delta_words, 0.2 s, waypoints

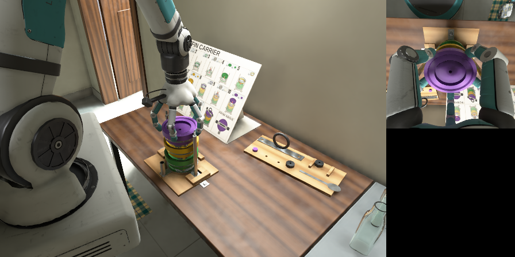R -53 463 678, 0 100 0, 24 0 97, 100, tips 0 -58 146, 55 -18 146, 34 46 146, -34 47 146, -55 -19 146. Base. Camera 1384, -2 57 82, 100 3 0

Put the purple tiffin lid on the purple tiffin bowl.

R left 1 down 17 near 1 tipaway 0 close 15t500542487i442520470m464451471r536449470l559521470 B500500500
